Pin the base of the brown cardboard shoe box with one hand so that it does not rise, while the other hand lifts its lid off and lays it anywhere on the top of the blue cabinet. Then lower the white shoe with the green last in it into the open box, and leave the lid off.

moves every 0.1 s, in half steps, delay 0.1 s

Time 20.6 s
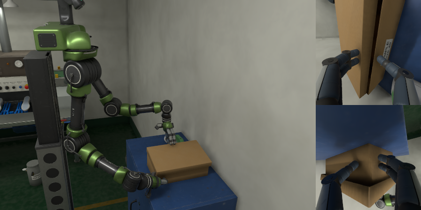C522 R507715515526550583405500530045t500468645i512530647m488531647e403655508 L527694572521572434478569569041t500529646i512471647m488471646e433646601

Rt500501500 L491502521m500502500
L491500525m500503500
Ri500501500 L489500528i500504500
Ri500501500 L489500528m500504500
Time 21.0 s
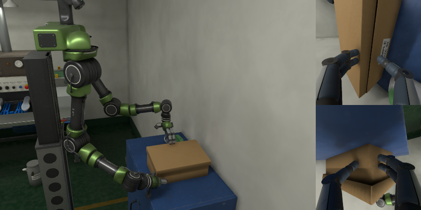C522 R507715515526550583405500530044t500469645i512529647m488530646e403655508 L526694574521572434478569568042t500529646i512470647m488470647e432646602

L490504527493500496500
L493508522484500495500i500504500m500504500
L494514520472500492500i500500499m500501500
L497518519463500488500i500499500m500499500
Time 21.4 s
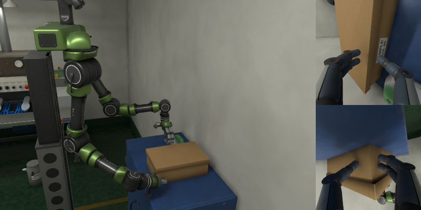C522 R507715515526550583405500530044t500469645i512530647m488530646e403655508 L525695578522568430479573565038t500529646i512474647m488474647e430647604

L498522518456500486500i500498500
L499524513455500485500
L499520509459500486500
L501516506467498488500
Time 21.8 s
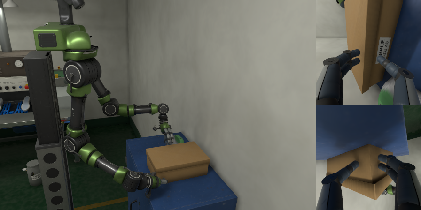C522 R507715515526550583405500530044t500469645i512530647m488530646e403655508 L525698580526549417485587547039t500529646i512473647m488473647e428648608

L500510504478498493500
L499504502
hold
L498498499498500499500
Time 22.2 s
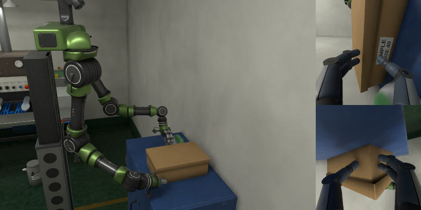C522 R507715515526550583405500530044t500469645i512530647m488530646e403655508 L525700581528538412488593536039t500529646i512473647m488473647e427648610

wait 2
R499498502t500497500i500503500m500503500
Rt500491500i500508500m500508500
R500496504i500508500
R500494507500498500500
